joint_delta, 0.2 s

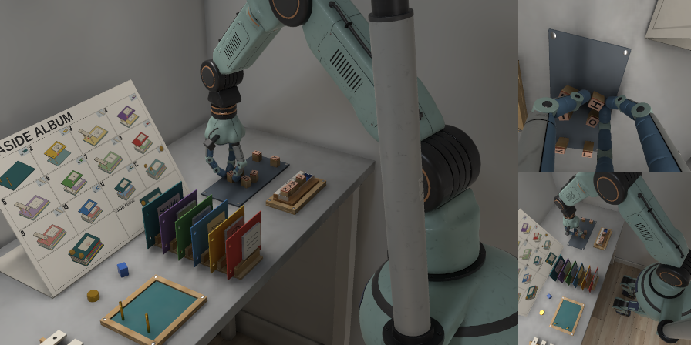R joints 13 36 91 3 44 -1, 510 -126 30, 0 0 -100, 97 -25 0, 19, tips 0 -32 147, 9 5 147, -8 5 147. Torso joints 242. Base. Camera -342 894 779, 52 -70 -49, -81 -58 -2

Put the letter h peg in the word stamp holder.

R500500500500500500495t500504500i498499500m502498500 B500500500
